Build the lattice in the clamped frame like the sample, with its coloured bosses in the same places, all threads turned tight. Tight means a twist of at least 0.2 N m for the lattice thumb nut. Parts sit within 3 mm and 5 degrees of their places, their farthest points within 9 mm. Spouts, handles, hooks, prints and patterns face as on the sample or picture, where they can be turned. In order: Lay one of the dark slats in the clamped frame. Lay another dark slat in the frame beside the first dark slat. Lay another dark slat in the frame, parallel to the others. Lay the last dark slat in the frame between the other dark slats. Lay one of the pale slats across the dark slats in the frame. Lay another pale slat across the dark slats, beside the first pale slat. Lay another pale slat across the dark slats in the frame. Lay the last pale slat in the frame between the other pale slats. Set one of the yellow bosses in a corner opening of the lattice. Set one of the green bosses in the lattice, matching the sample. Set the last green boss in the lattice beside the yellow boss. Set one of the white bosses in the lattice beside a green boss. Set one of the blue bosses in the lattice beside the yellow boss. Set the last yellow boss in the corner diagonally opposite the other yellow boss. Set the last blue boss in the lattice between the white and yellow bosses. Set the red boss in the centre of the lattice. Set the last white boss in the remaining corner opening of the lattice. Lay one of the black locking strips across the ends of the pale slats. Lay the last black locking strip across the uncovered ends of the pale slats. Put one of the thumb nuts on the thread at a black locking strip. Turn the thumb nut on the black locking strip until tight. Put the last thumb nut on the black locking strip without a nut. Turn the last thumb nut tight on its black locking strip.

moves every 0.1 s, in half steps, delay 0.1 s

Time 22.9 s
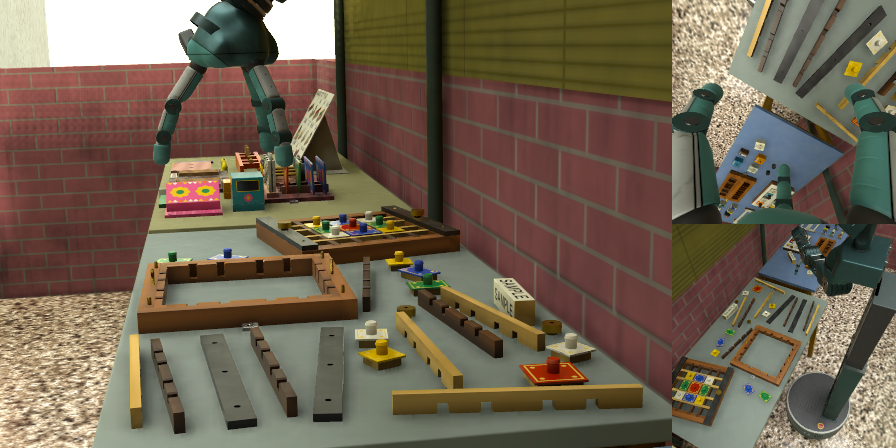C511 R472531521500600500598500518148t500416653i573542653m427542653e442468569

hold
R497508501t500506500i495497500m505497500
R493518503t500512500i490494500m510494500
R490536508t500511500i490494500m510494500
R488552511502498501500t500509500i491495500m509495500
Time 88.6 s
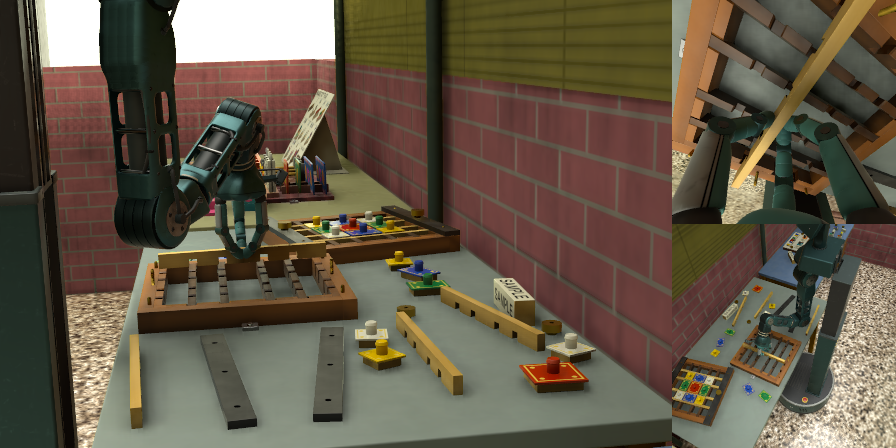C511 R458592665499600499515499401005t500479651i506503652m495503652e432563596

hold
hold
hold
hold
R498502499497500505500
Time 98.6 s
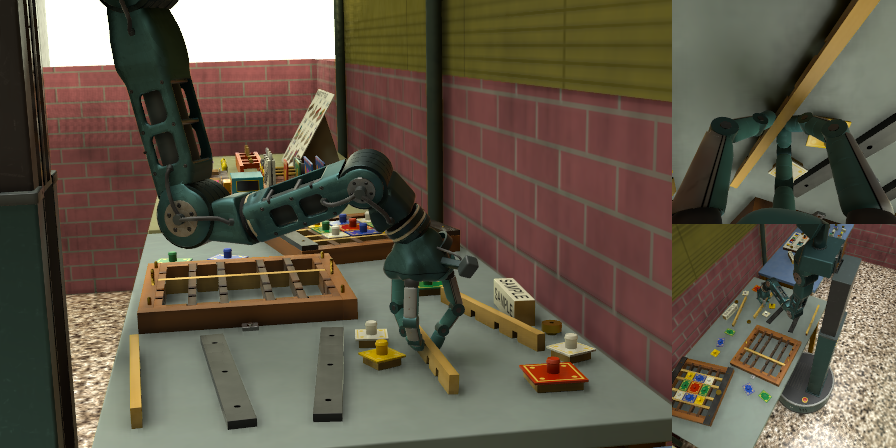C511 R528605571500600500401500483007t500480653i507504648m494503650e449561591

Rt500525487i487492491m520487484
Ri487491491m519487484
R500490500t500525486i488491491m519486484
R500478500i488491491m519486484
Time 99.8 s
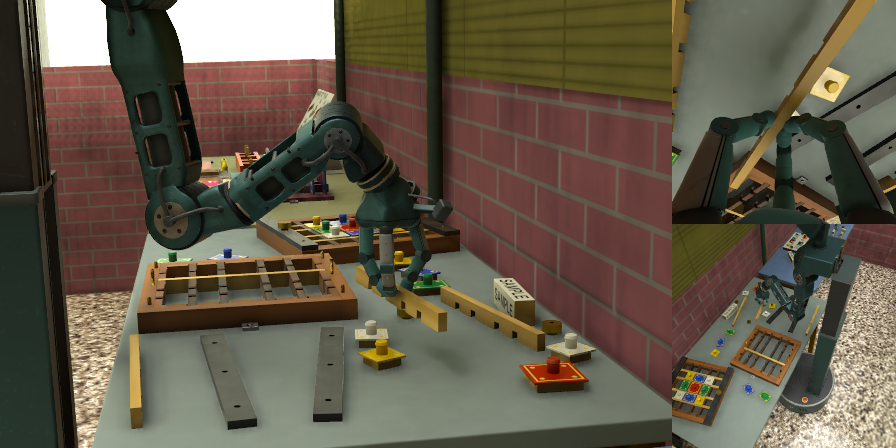C511 R515589590502600499409501458006t500480652i507504648m494503650e442562595

R442496584502464501500i491489492m516482484
R444496585502464501500i492489493m516482485
R445496583502466501500i492488493m515482485
R445498583503466499500t500527485i492488493m515482485
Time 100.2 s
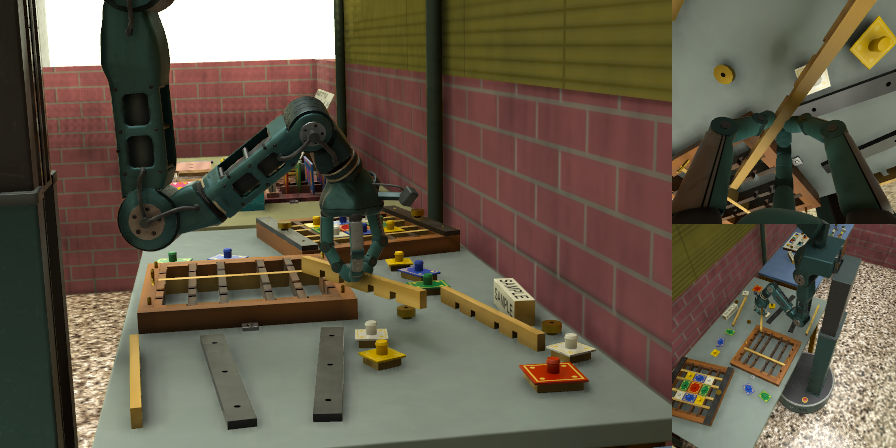C511 R503588608501600500424501435006t500480652i507504648m494503650e431563597

R444498585503464499500i493488494m515481485
R444496585503464499500i493488494m514481485
R444496585502464501500t500527484i494488494m514481485
R444496585503464502500i494488494m514481485
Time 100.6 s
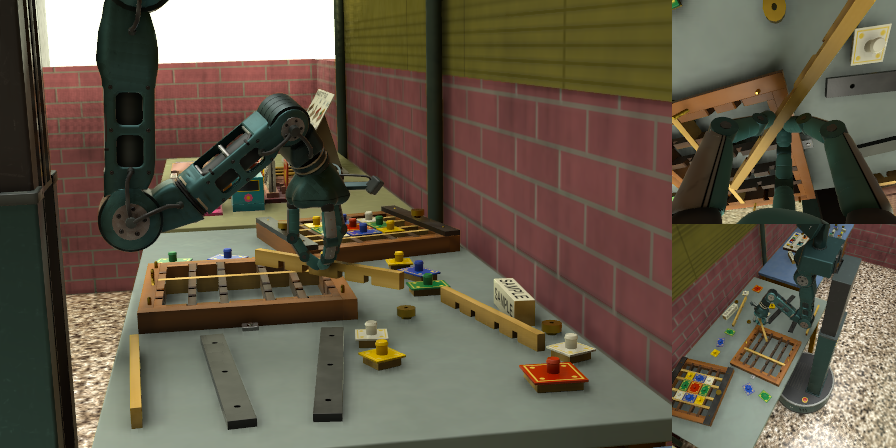C511 R490587627502600501445502417006t500480652i507504648m494503650e424562594

R446496584503464499500i495488494m514481485
R446496584503466499500i495488494m513480485
R445496583503466499500i496488495m513480486
R444496585503464502500i496488495m513480486
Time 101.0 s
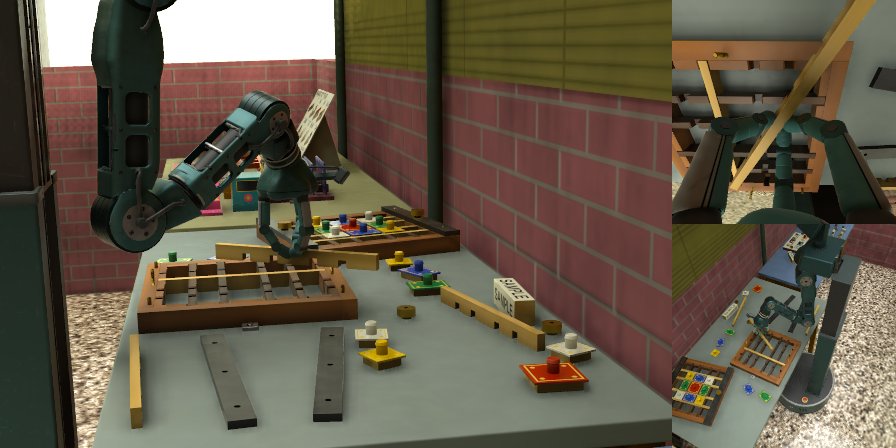C511 R478586645502600502469503405006t500480652i507504648m494503650e426562591

R445496586503464502500i496488496m512480486
R447496587502464501500i497488496m512480486
R447498587502464501500i497488496m512480486
R446502584502466501500t499528483i497488495m512480486
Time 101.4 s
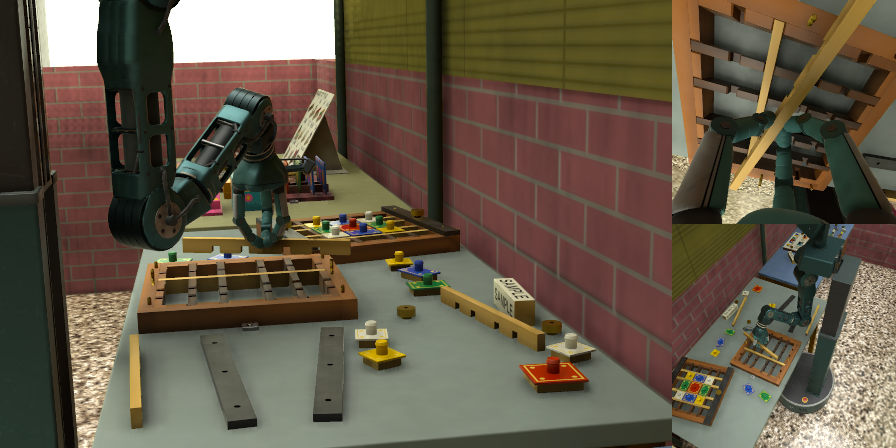C511 R465586663501600503496503400007t500480652i507504648m494503650e433563597

R452510576502470501500t499528483i498487495m512480486
R461520563503476502500t499528483i498487495m512480486
R476528544503484502500t499528483i498487496m512480486
R488530521503492502500t499528483i499487496m512480486
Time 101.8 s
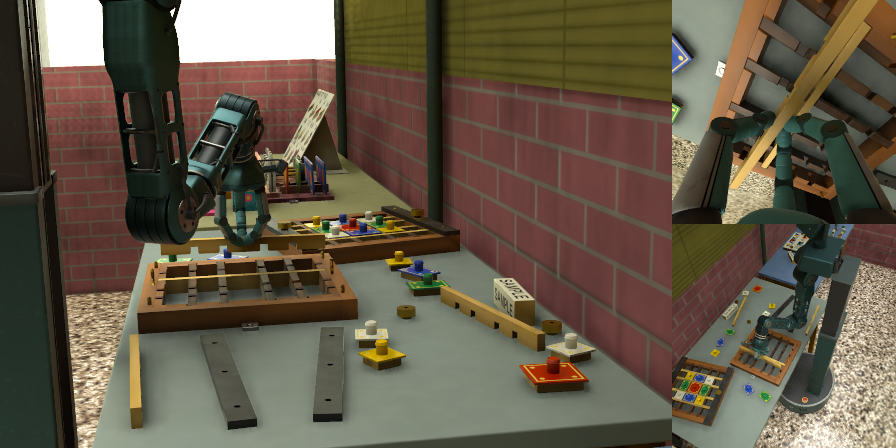C511 R456590677500600504515503401007t500480652i507504648m494503650e436562603

R496520507t499528483i499487496m512481486
R499508502t499528483i499487496m512481486
Rt499528483i499487496m512481486
Rt499528483i499487497m512481487
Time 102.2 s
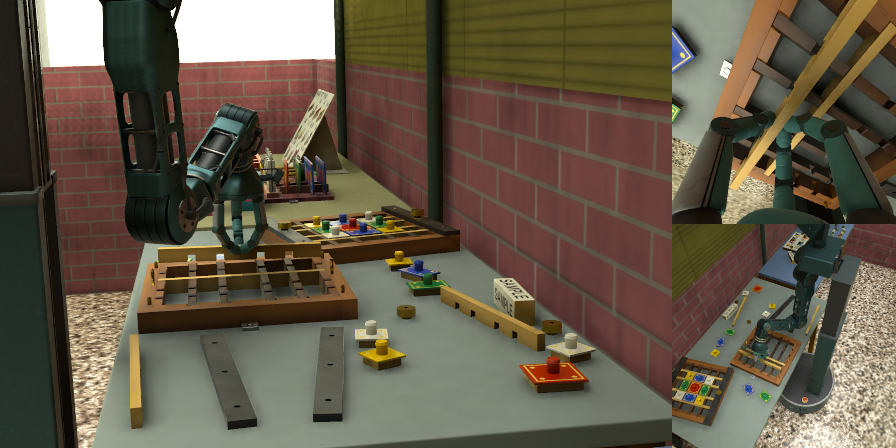C511 R456592678499600505516505401007t500480652i507504648m494503650e435562602

Rt499528483i499487497m512481487
R500502500497498501500t499528483i499487497m512481487
R498504499495498504500t499528483i499487496m512481487
R497506498495498504500t499528483i499486496m512481487
R498508499t499528483i499486496m512481487
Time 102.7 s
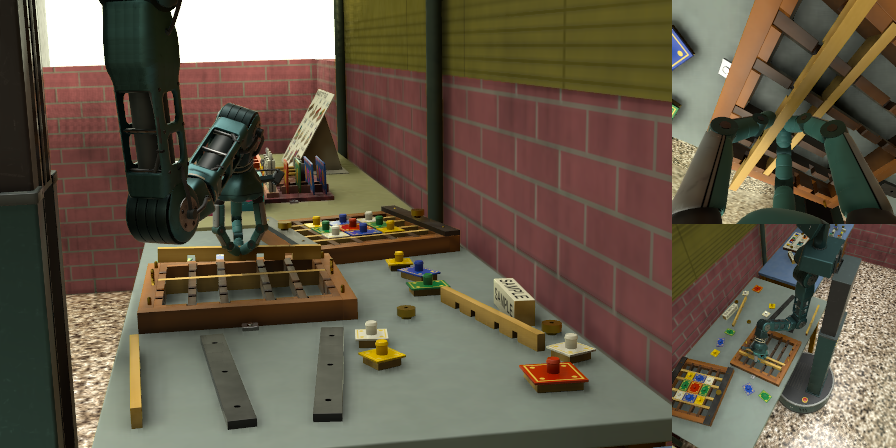C511 R455593677498600502517503401007t500480652i507504648m494503650e436562603

R500508500t499528483i500487497m512481487
R500508500t499528483i500487497m512481487
R500508500t499528483i500486496m512481487
R503510499t499528483i500486496m512481487
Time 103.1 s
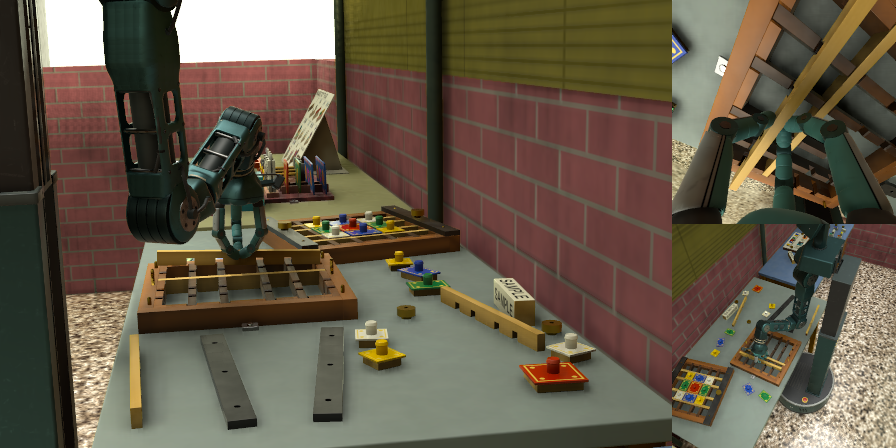C511 R455595677498600502517502402007t500480652i507504648m494503650e436562603

R504510501t499528483i500486496m512481487
R506508502t499528483i500486497m512481487
R507508500t499528483i500487497m512481487
R504508501499502497500t499528483i500486497m512481487
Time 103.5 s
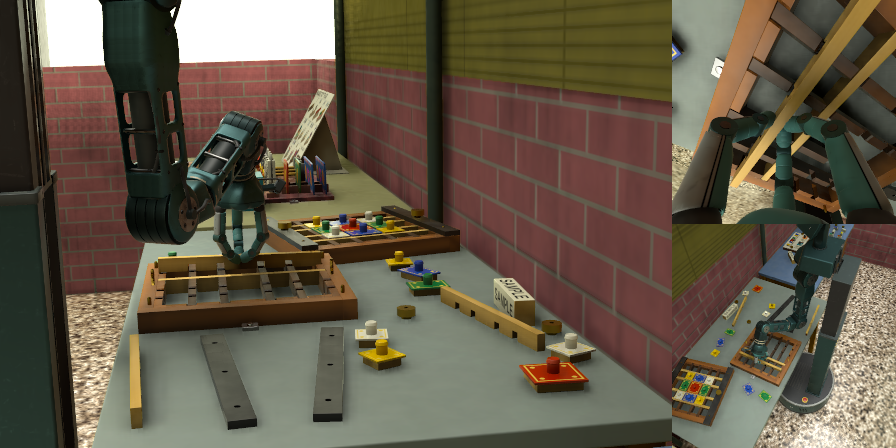C511 R456597678497600502517502402007t500480652i507504648m494503650e436562602

R504508501499502494500t499528483i500487497m512481487
R503510499499500494500t499528483i500487497m512481487
R500512500501500496500t499528483i500487497m512481487
R500514500501500496500t499528483i500486497m512481487
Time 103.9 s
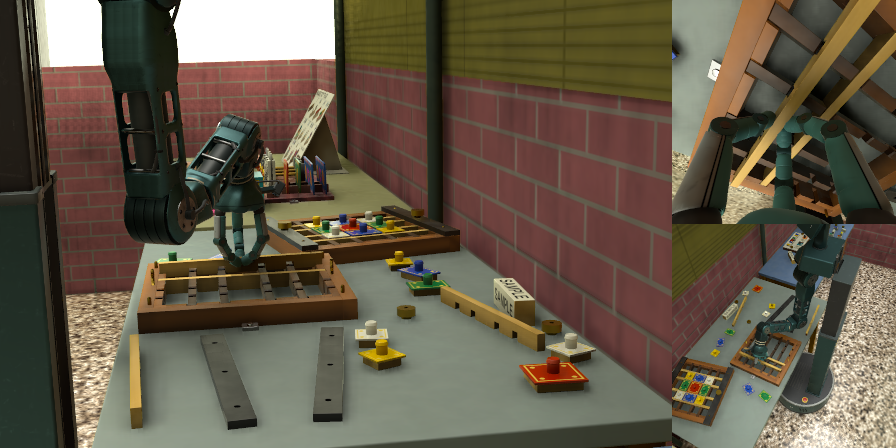C511 R456598678501600501517501401007t500481652i507504648m494503650e435562601

R500514500t499528483i500486497m512481487
R500516500t499528483i500486497m512481487
R500516500t499528483i499486496m512481487
R498516499t499528483i499486496m512481487
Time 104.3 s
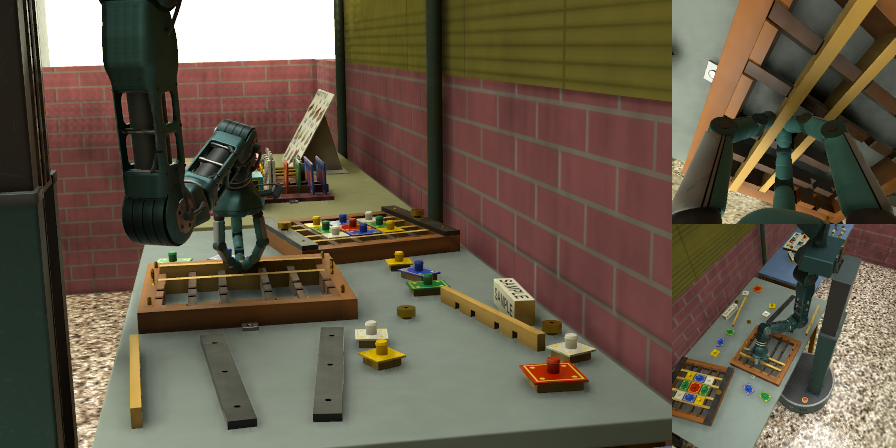C511 R456601678502600502517501401007t500481652i507504648m494503650e434563600

R498514499t499528483i499486496m512481487
R500512500t499528483i499486496m512481487
R500510500t499528483i499486496m512481487
R500514500t499528483i499486496m512481487
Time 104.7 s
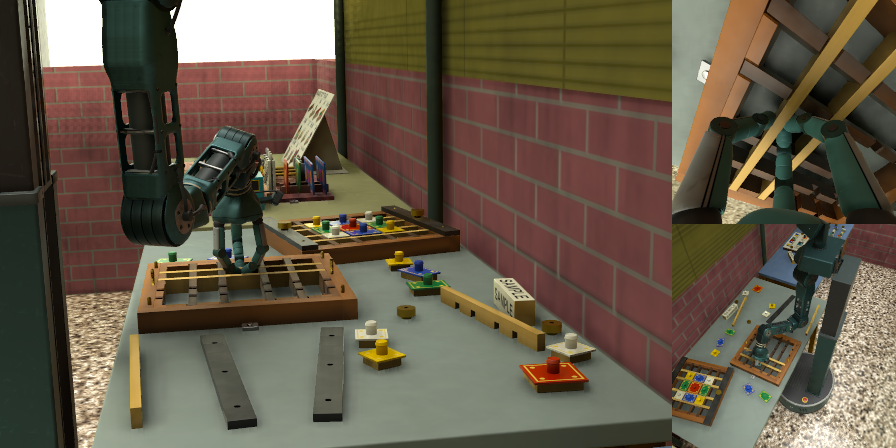C511 R456603677502600502517502401007t500481652i507504648m494503650e434563600

R500516500498500499500t499528483i500486496m512481487
R500520500t499528483i500486496m512481487
R500522500t499528483i500486497m512481487
R500522500t500524488i482490487m522487482
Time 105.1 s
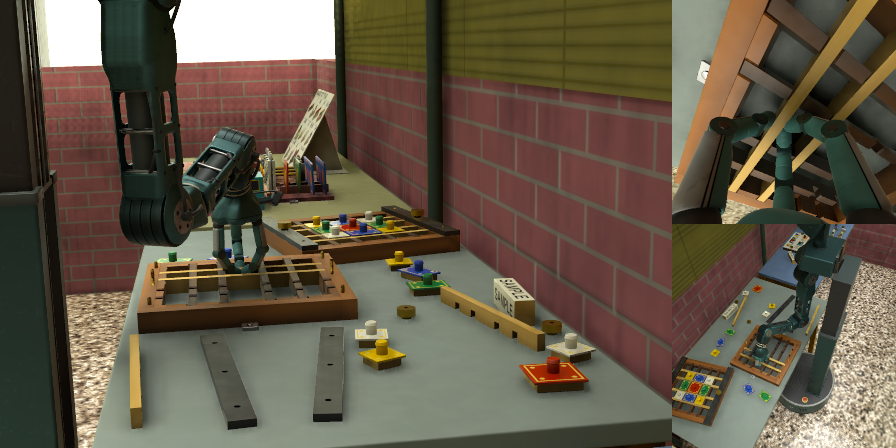C511 R456603677503600503517502401007t500480651i507504647m494503649e434562599

R500522500
hold
hold
hold
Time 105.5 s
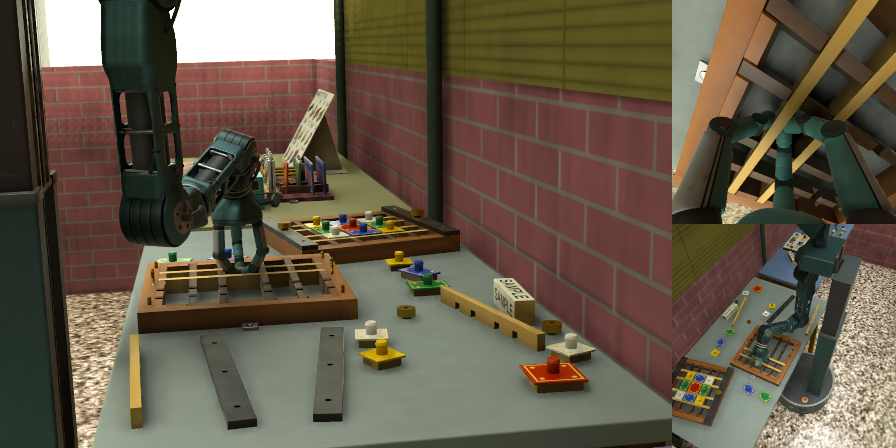C511 R456604677503600502517502401006t500480652i506504647m495503649e434563599

R500510500
R500502500t500519491i487493491m516491488
R500500500t500507498i495497498m506497497
Rt500499500i501500500m499500500
R500502500t500499500
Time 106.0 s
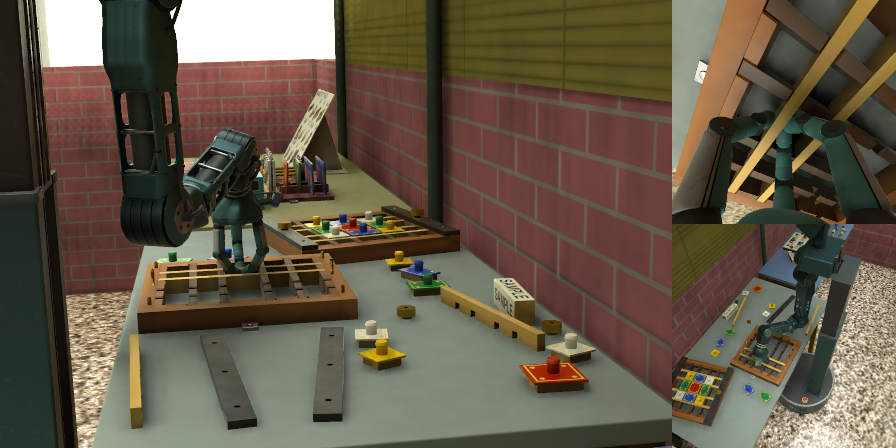C511 R456604677503600502517501401008t500478653i507504647m494503649e434563599

Rt500499499i502501499m498501499
Rt500499500i502501500m498501500
Rt500499499m497502500
Rt500499500
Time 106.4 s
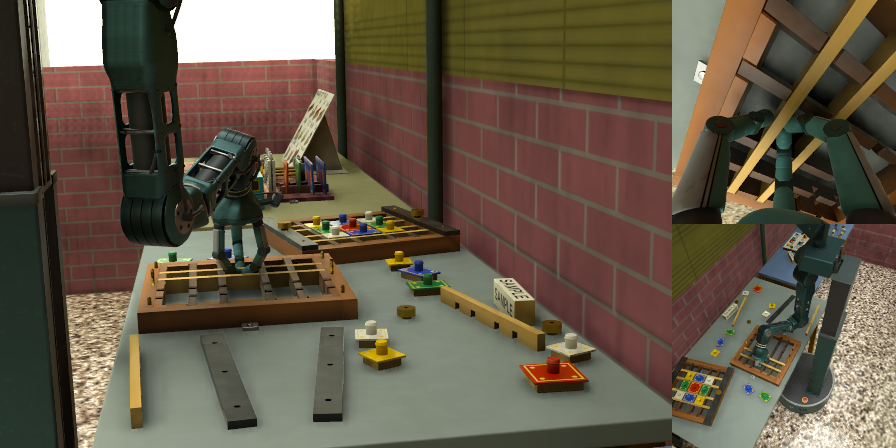C511 R456604677503600501517501401011t500476652i508505647m494504648e434563600

Ri502501501
Ri503502501m496502501
R499498502t500501500
R498486503t500503500m496503502
R498472503i503502501
R506458499500502500500i501500500m498501501
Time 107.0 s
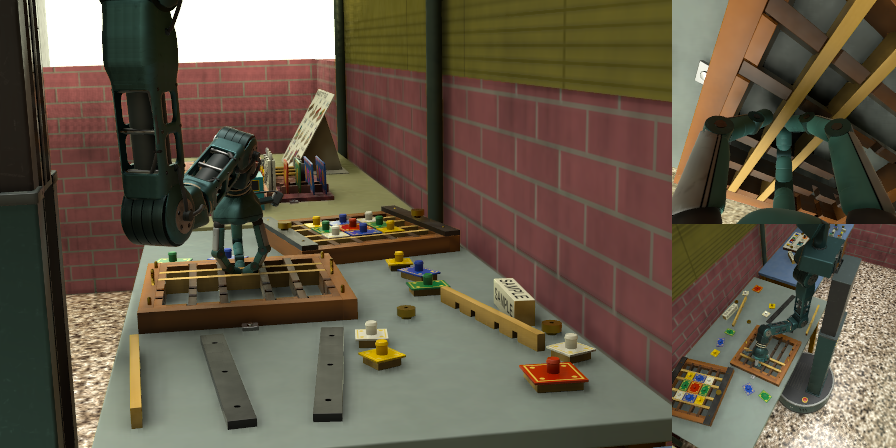C511 R456602678503600501517501401014t500477652i511506647m490506649e434563601

R514450493500506500500t500499500i502501501m498501501
R532456478502512501500t500496500i507504503m490506502
R550468464502520501500i509505504m489506502
R568482452502528501500t500497500i509505503
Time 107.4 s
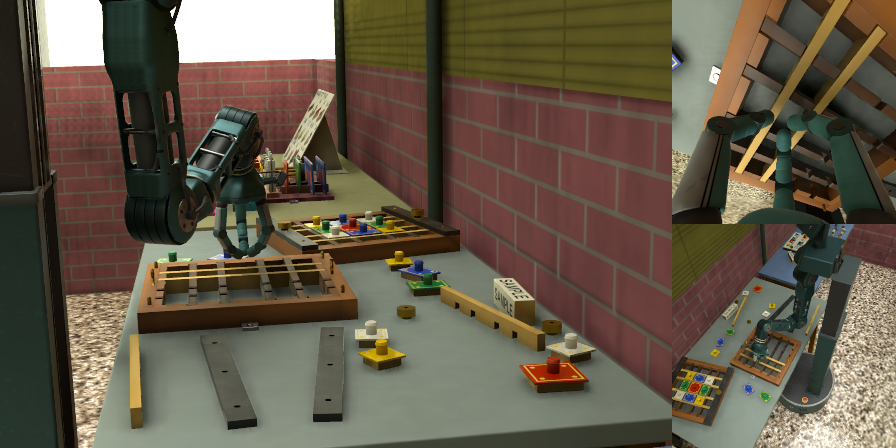C511 R461592674502600502510502401022t500476652i515508649m485509651e435562601

R580492445501532498500i506503502m495503501
R582498442503534499500
R583500440503534499500i502501501m498501501
R585500441503532499500
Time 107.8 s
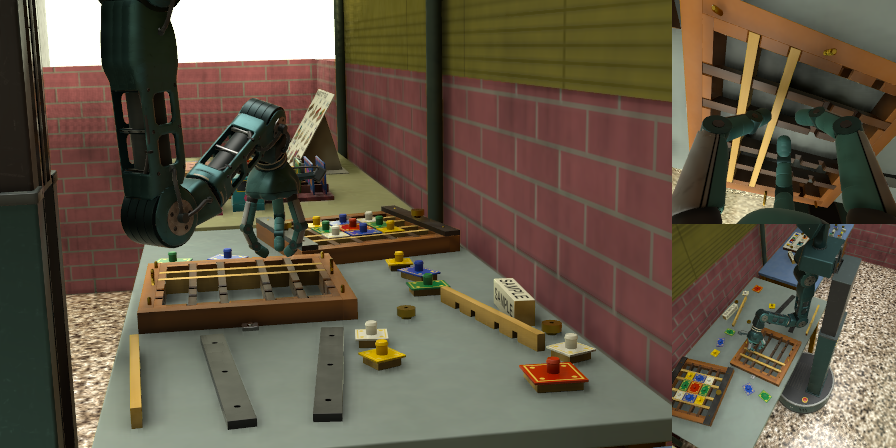C511 R478590663502600504486504401034t500474652i522512652m478513652e435563598

R586500442501532498500
R586500442501534498500
R585500441501534498500
R583502440501534498500
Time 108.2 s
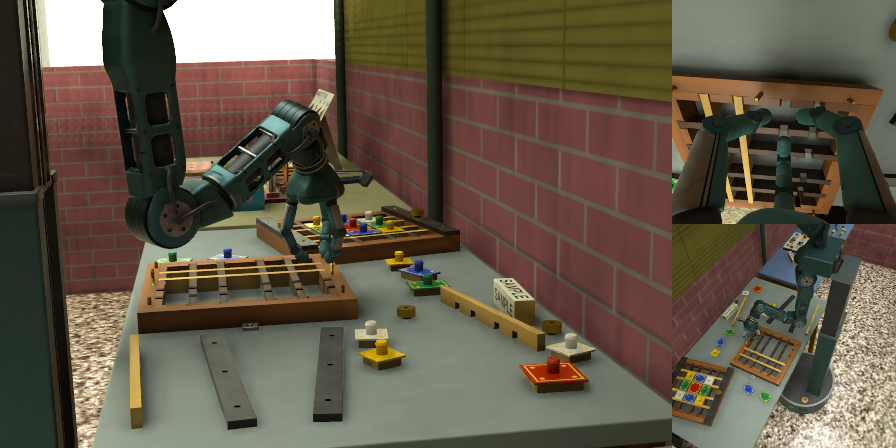C511 R497590650503600505461506408035t500474652i522513652m477513653e438562600

R583500440503534499500
R583500440504534498500
R585500441502534497500
R585500441499534497500
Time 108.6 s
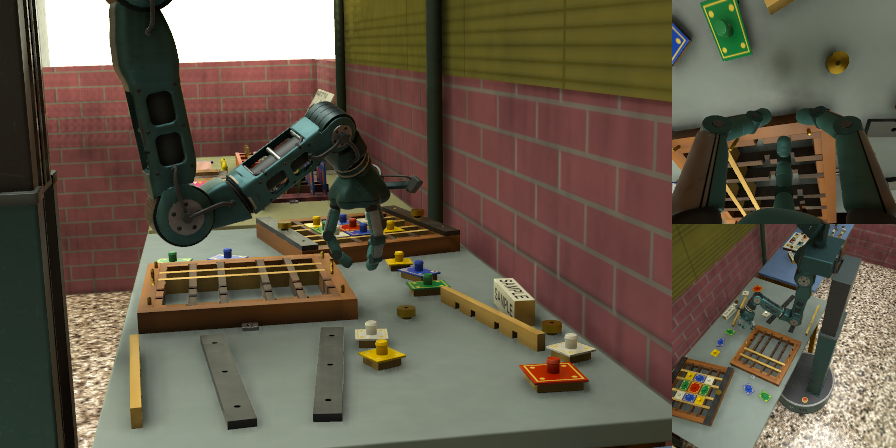C511 R515590637505600507439509421035t500474652i522513652m477513653e445562601

R585500441501534496500
R585500441502534497500
R582500442502534497500
R582500442502534497500
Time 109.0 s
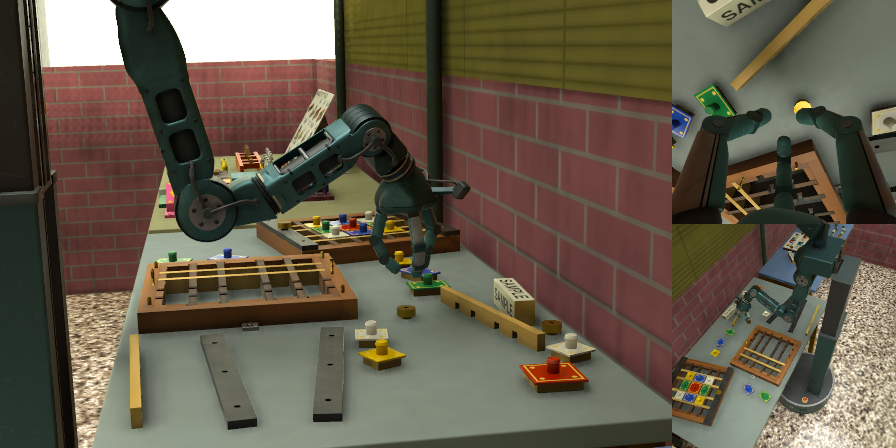C511 R534590624508599507421511440035t500474652i522513652m477513653e456559600

R579502442501532498500
R572506449499528497500
R559512458501524496500
R539518473499516497500
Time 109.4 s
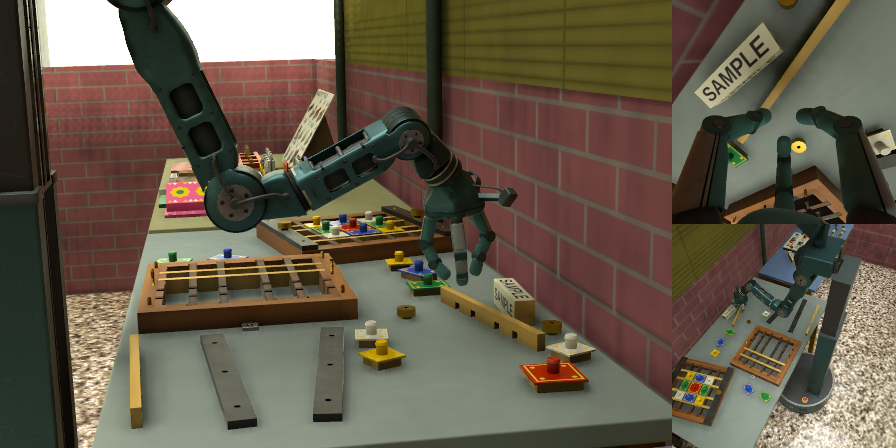C511 R551592612511599505410512459035t500474652i522513652m477513653e466556598

R522520486498510499500
hold
R501504498
hold
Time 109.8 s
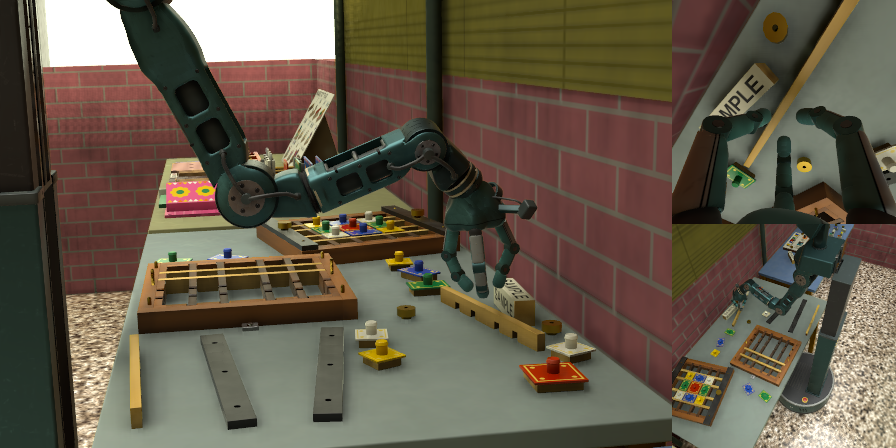C511 R555595609512599504407513465035t500474652i522513652m477513653e468555598

hold
R497512501501500498500
R496524499m501500500
R496530499t500503499i496498499m505497498
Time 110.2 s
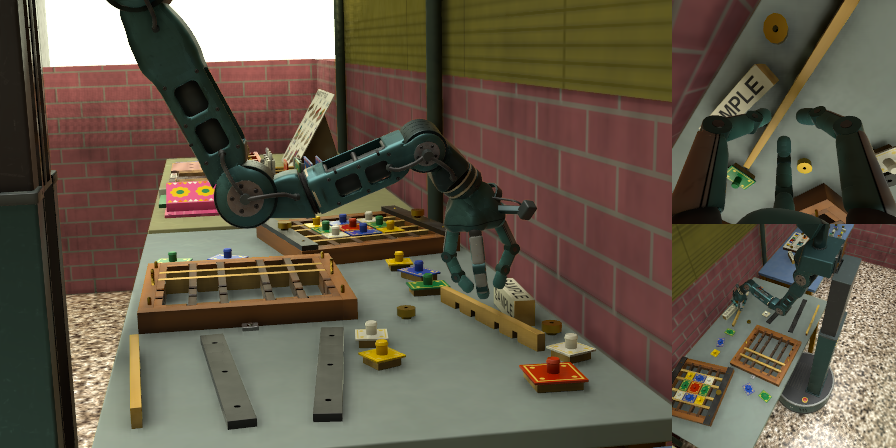C511 R555597609513599505407514465035t500474652i522513652m477513653e466556598

R500528500t500502500i499499500m502499500
R500524500t500503499i496498499m504498499
R500520500t500508497i490494496m510494496
R500516500t500503501i497498501m503498501
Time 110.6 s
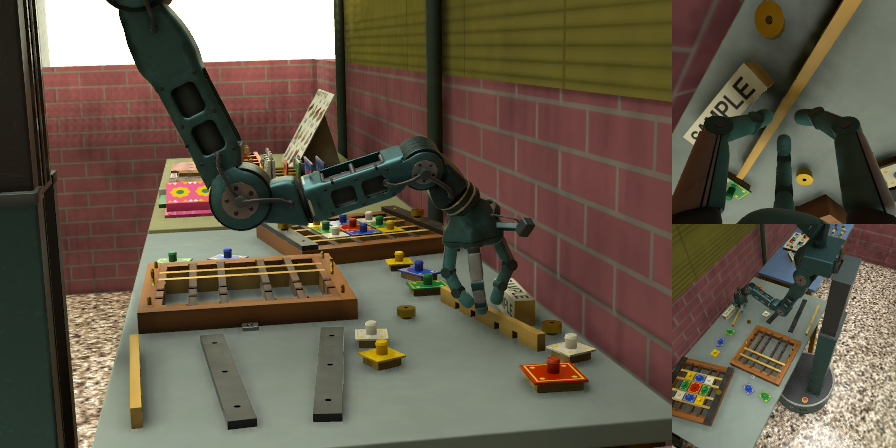C511 R555602609513599505407514465029t500477652i519511652m481511652e465556598

R502512501m502499501
R502510501t500494502i500500502m500500502
R504506501i497498501m503498501
R504502501t500497500i496498500
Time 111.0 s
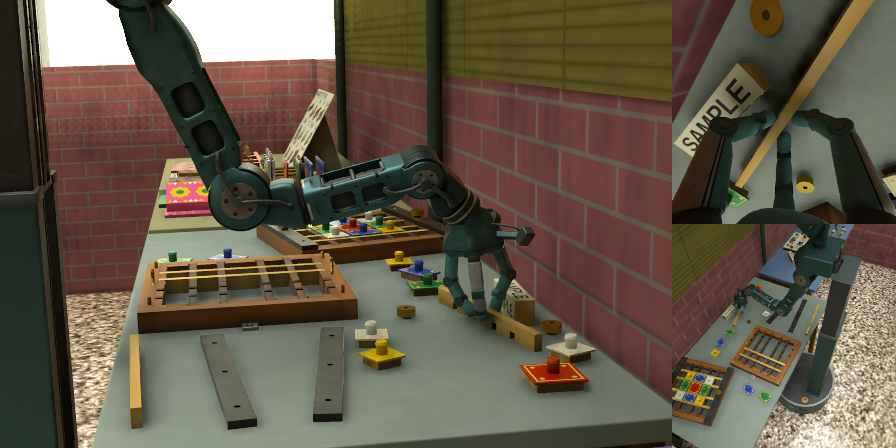C511 R555605609513599505407514465023t500477653i516509652m485509652e466556598

R502500501i496498500m504498500
Ri495497500m505497500
Rm505497500
R500500500i495497500m505497500
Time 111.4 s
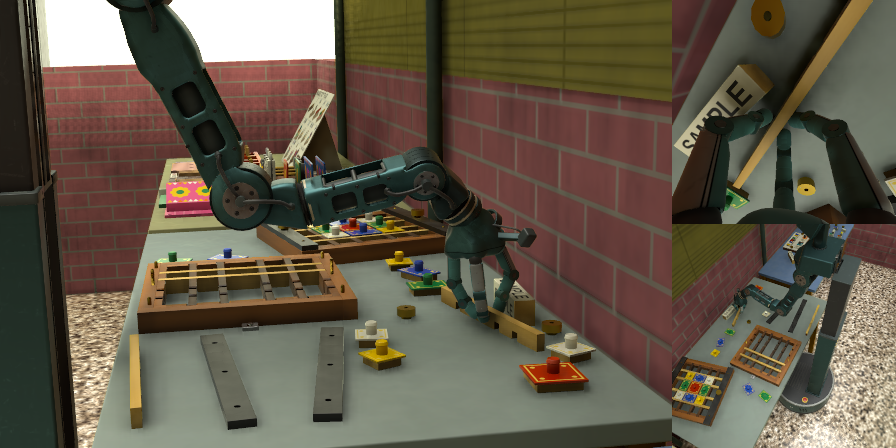C511 R555605609513599505407514465017t500475653i511506653m489506653e466556598

Ri495497500m505497500
Ri495497500m505497500
Rt500506498i493496496m507496496
Rt500516494i483490487m518490487
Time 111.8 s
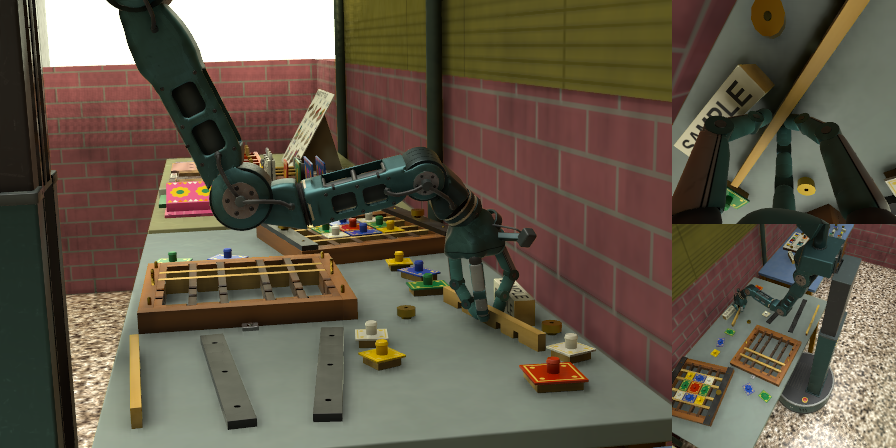C511 R555605609513599505407514465011t500475653i507504654m493504654e466556598

Rt500523489i474485478m527485477
Rt500523488i473484476m528484476
R500500500i473484477
Rt500522489
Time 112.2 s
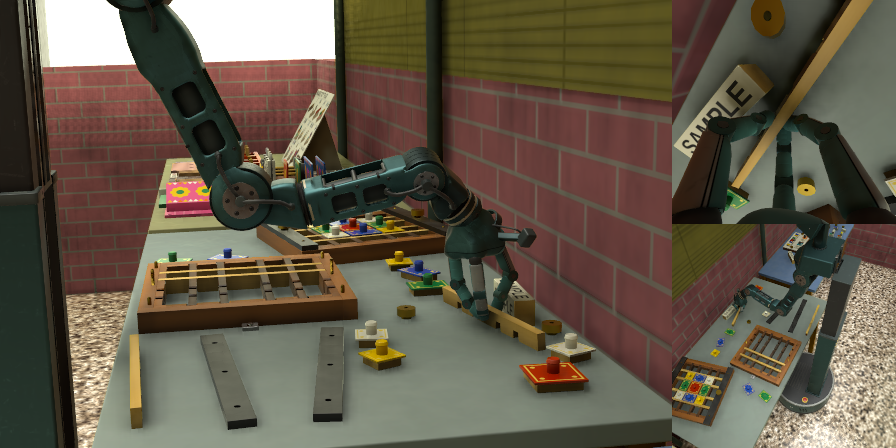C511 R555605609513599505407514465006t500479651i506503652m495503652e466556598

hold
R500494500
R500480500
R500460500
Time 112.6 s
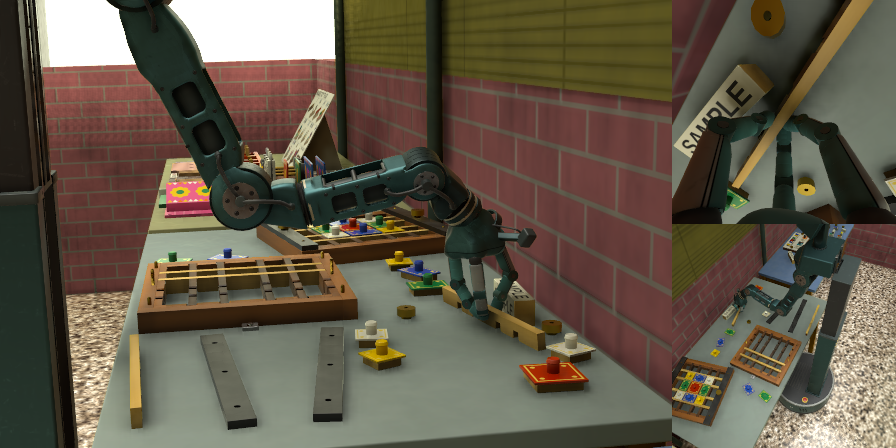C511 R555604609513599505407514465005t500479651i505503652m495503652e466556598

R500442500
R495440504500496500500
R485454512500486500500
R477470521499476502500
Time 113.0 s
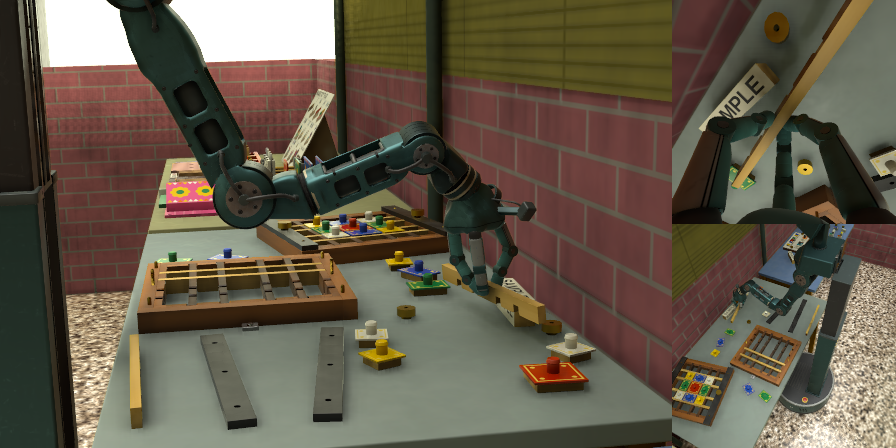C511 R554593610513599505408514463005t500479651i505503652m495503652e467556598

R470484528498468503500
R466492530499464502500
R463498531499464502500
R463502531499464502500
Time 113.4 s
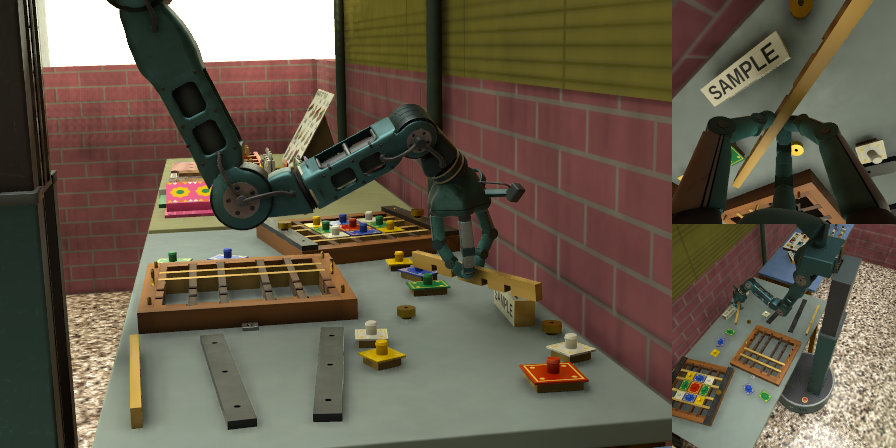C511 R547590616511599507420513442005t500479651i505503652m495503652e465557599

R463504531501464503500
R463502531501464503500
R462500532499464502500
R462502532498462503500
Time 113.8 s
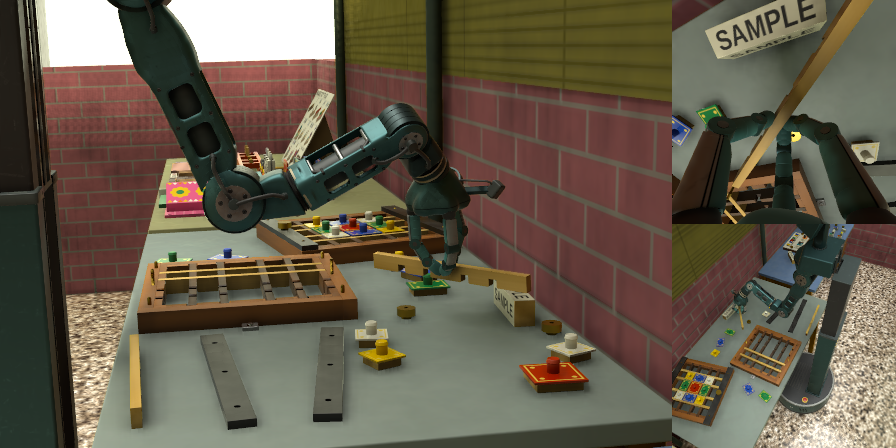C511 R539590622507599509439511422005t500479651i505503652m495503652e462558599

R462502532498462503500
R463502533498462503500
R463502533497464501500
R465500532497464501500
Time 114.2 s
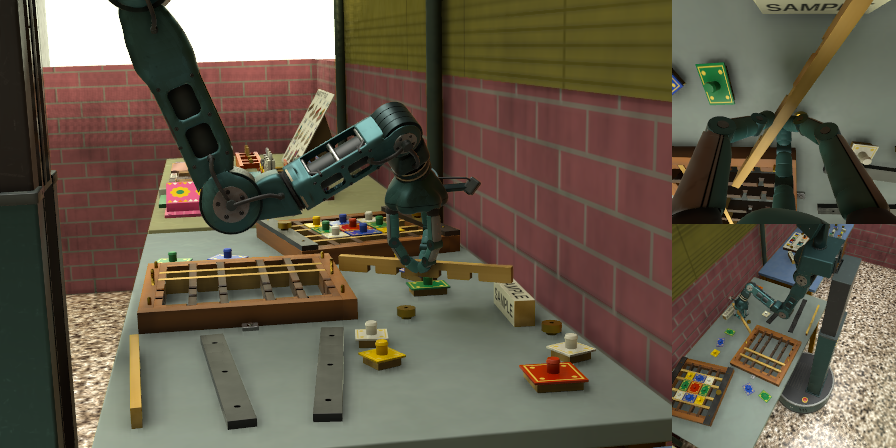C511 R531591630503600508463508407005t500479651i505503652m495503652e461558601

R463500531499464502500
R463500531499464502500
R463502531497464501500
R465502532499464502500
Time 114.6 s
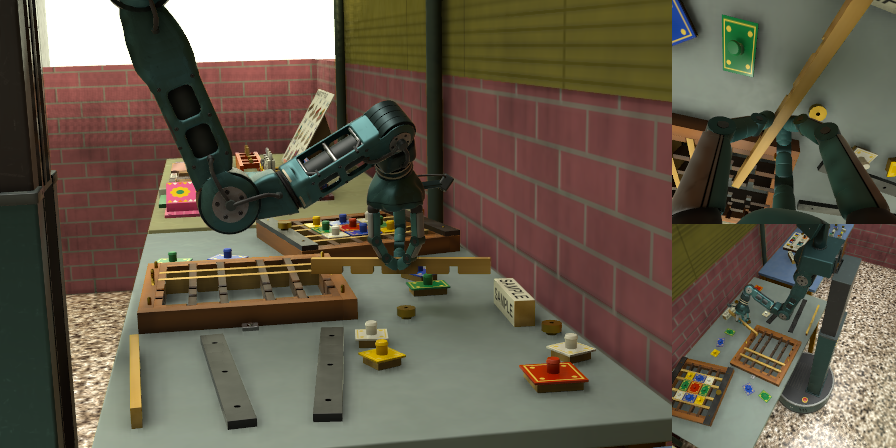C511 R522591636501600507490507401005t500479651i505503652m495503652e459558603

R470502528499468502500
R477502521500476500500
R483504515500484500500
R487506508499490502500
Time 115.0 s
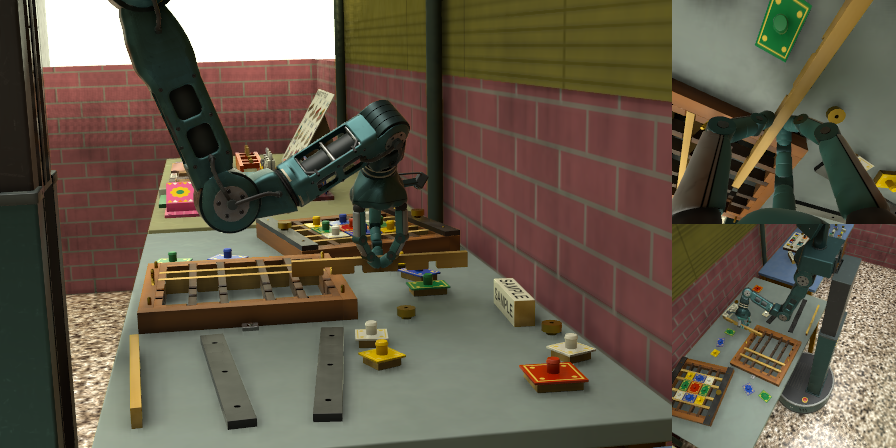C511 R516591642500600506512506401005t500479651i505503652m495503652e459558604

hold
hold
R500498500500500500500
hold
R500500500 B497500500
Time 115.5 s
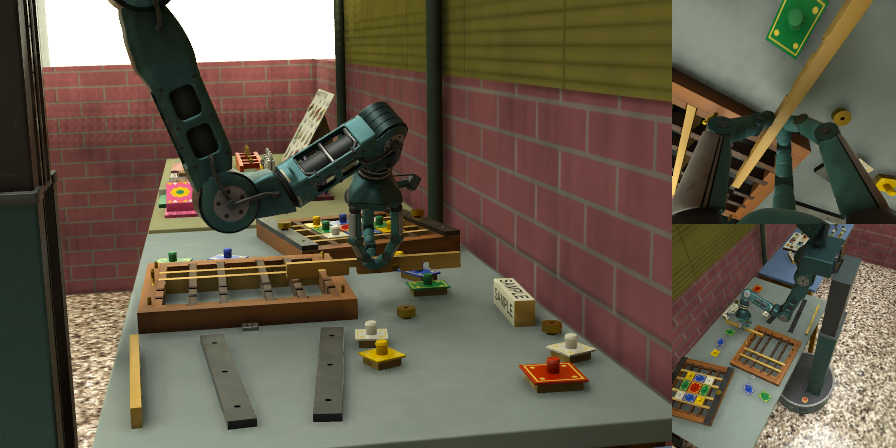C511 R515592643499600505515505401005t500479651i505503652m495503652e459558605

B488500500
B475500500
B462500500
B451500500
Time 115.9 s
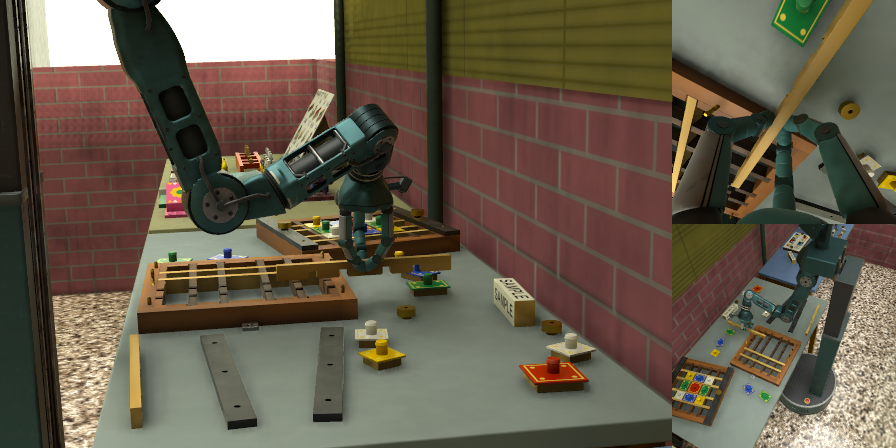C511 R506593641499600505515505401005t500479651i505503652m495503652e449558603

B443500499
B439500499
B439500499
B444500500
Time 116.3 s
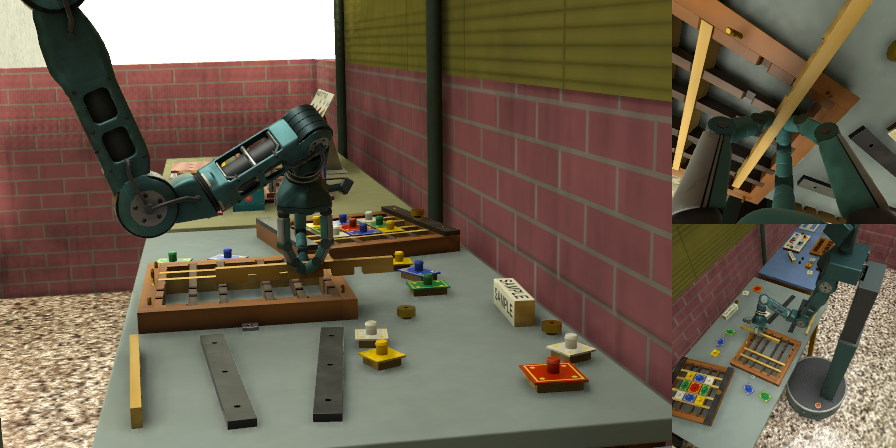C511 R479592636499600505515505401005t500479651i505503652m495503652e423558599

B451500500
B461500500
B473500500
B487500500
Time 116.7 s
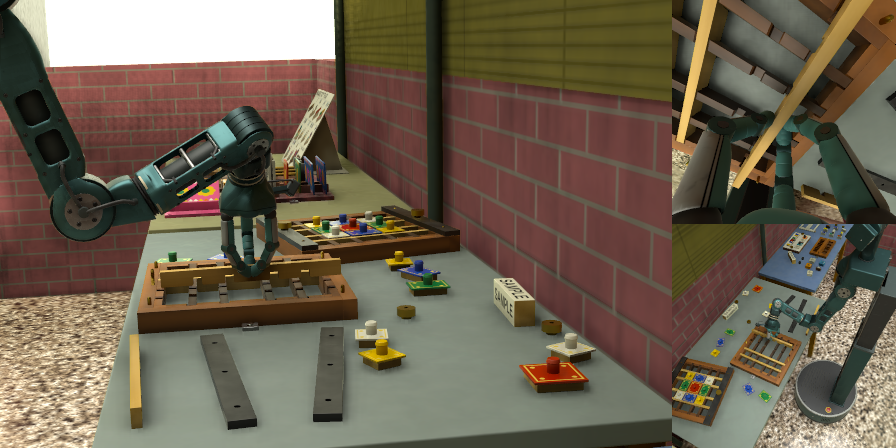C511 R461592633500600505515505401005t500479651i505503652m495503652e406558596

hold
hold
R506504502499500502500 B500500500
R501504503
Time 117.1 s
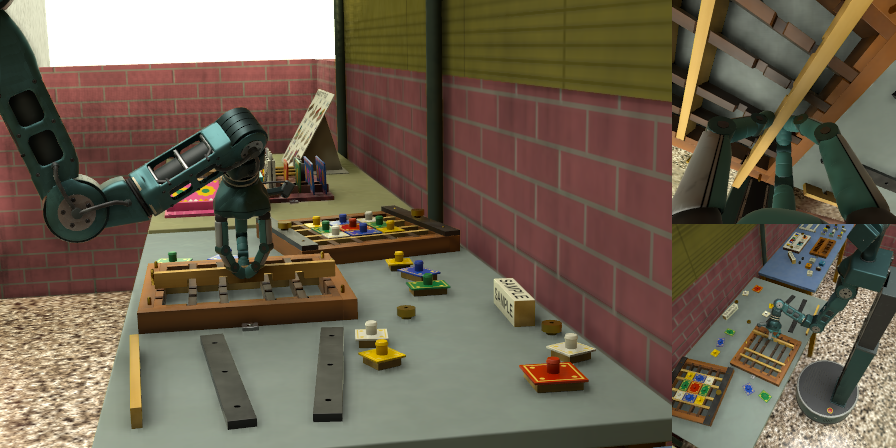C511 R462592634499600505515505401005t500479651i505503652m495503652e405558596

R497502501
hold
hold
R503500502499500502500
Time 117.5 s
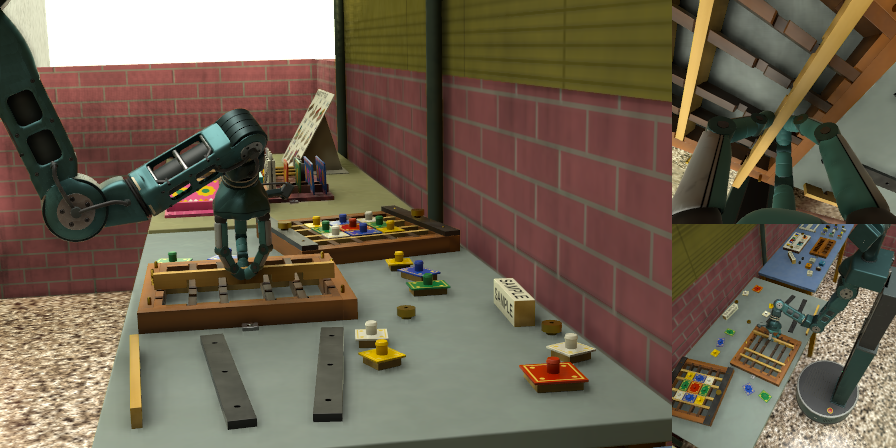C511 R462593634499600505515505401005t500479651i505503652m495503652e405558596

R502500501
hold
hold
hold
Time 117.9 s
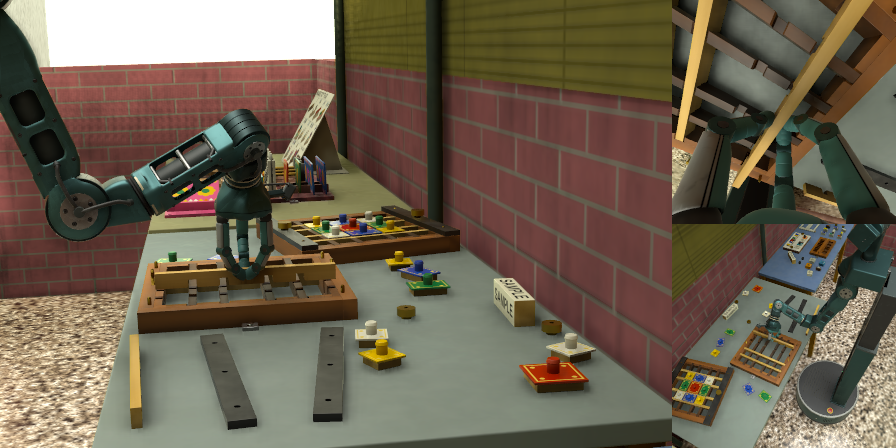C511 R462593634498600504515505401005t500479651i505503652m495503652e406558596

R498502499501500503500
R497504498500502507500
R497504498500502507500
R498506499
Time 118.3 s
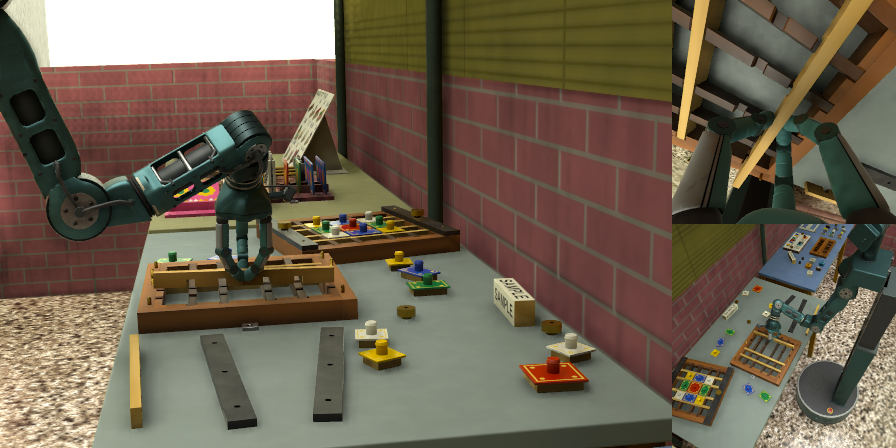C511 R461594633495600504514505401005t500479651i505503652m495503652e406558596

R500508500
R500508500
R500508500
R502508501
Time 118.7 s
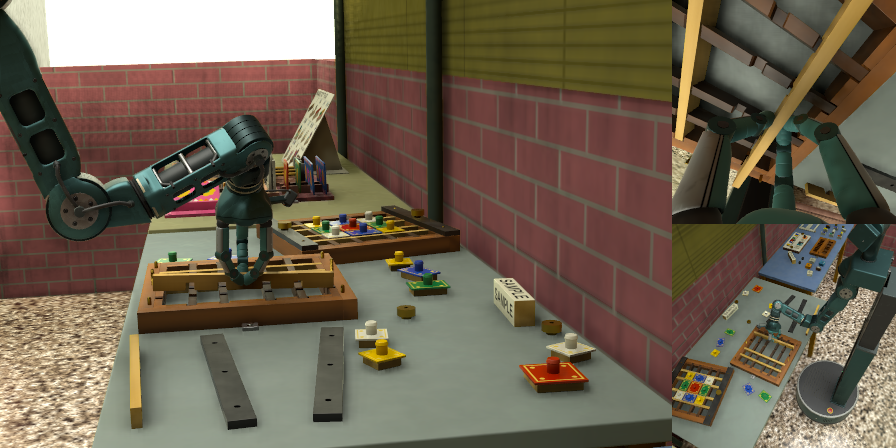C511 R461595633494600504514505401005t500479651i505503652m495503652e406558596

R503508499
R504508501
R504508501
R504508501499500497500
